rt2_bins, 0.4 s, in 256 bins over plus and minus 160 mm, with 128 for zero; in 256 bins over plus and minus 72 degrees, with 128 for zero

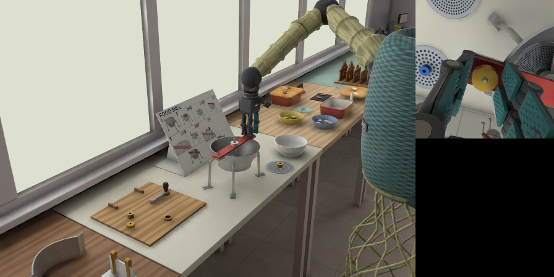R 548 -430 195, 0 0 -100, 51 86 0, 35. Base. Camera 590 1313 916, 7 -91 -40, -100 -7 -2

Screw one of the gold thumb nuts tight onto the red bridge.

0 128 129 127 128 128 147 223 128 128 128
